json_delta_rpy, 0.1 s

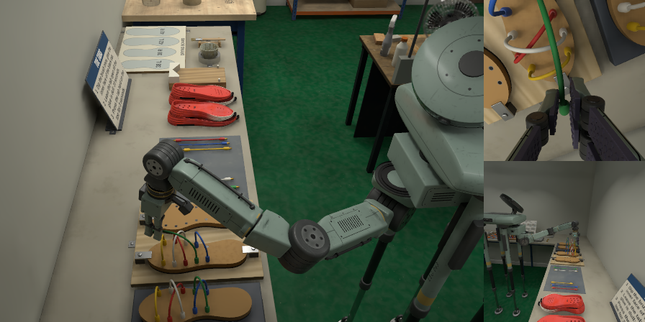R 860 28 161, 17 -2 -98, 45 89 6, 11. Base. Camera 736 752 1027, -9 -74 -66, -99 10 3

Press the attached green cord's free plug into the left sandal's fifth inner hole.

{"arm": {"position": {"x": -16.3, "y": -13.8, "z": 2.5}, "rotation": {"roll": 1.8, "pitch": -2.6, "yaw": -8.3}, "grip": 0.00}}
